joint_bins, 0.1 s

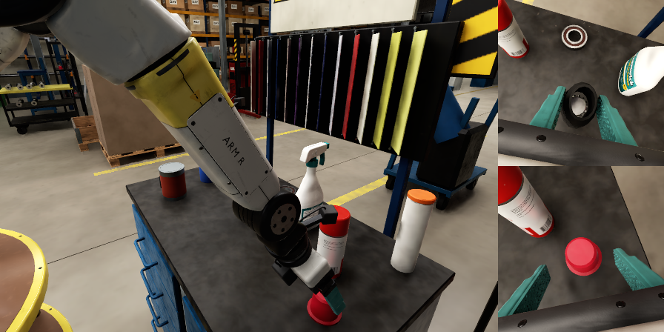R joints 13 44 -2 102 -18 2 5, 723 -290 85, 50 -2 -87, -5 -100 0, 94. L joints -15 47 -12 80 -11 25 18, 822 90 198, 50 2 -87, 4 -100 0, 46. Camera 389 -540 514, 52 76 -39, 82 -57 -1

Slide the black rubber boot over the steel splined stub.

128 128 128 128 128 128 128 217 128 131 127 129 128 123 129 101
